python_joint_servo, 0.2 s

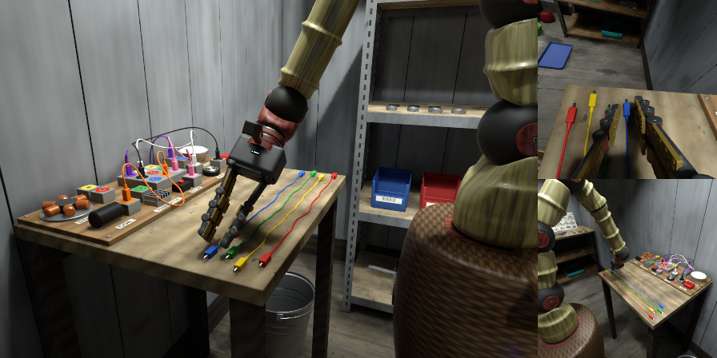R joints -10 10 22 122 86 42 18, 483 269 36, 16 71 -69, 97 0 23, 25. Torso joints 84. Base. Camera 191 737 310, 37 -87 -31, -92 -39 0
arm.servo_j([-0.176, 0.179, 0.378, 2.133, 1.506, 0.733, 0.320])
arm.gripper.move(0.025)
torso.move(0.084)
base.move(0.000, 0.000, 0.000)

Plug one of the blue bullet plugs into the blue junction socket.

arm.servo_j([-0.177, 0.192, 0.386, 2.133, 1.534, 0.729, 0.286])
arm.gripper.move(0.017)
